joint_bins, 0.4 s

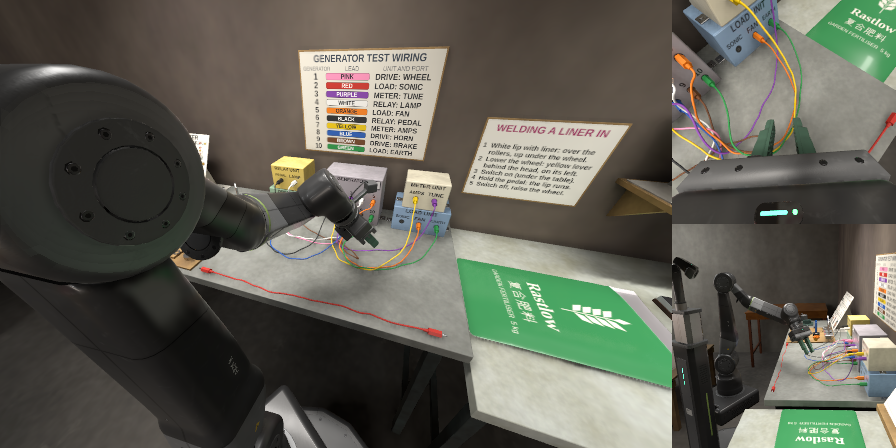R joints 55 11 104 -40 45 73, 190 -456 116, -15 -60 -79, -97 24 0, 26. Torso joints 240. Base. Head -42 34. Camera -105 -60 500, 61 -55 -57, -67 -74 0

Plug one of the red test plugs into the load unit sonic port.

147 120 142 119 146 167 59 128 128 128 128 128 128
